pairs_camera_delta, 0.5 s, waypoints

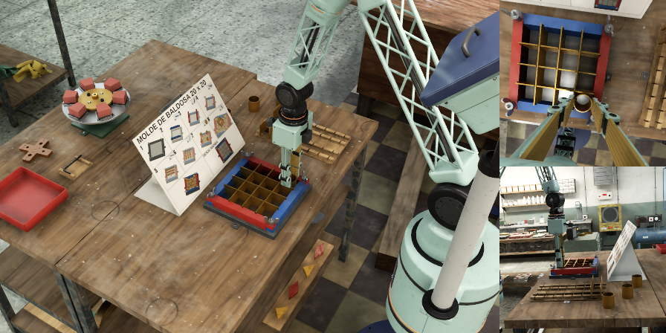R 134 29 1909, 1 74 67, 52 -58 63, 45. Base. Camera 1403, 0 -73 -68

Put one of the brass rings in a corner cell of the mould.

position x=+0 y=+0 z=+0 rotation rx=+0.0 ry=-0.1 rz=+0.1 grip=+11 | base forward=+0 left=+0 turn_left=+0.0
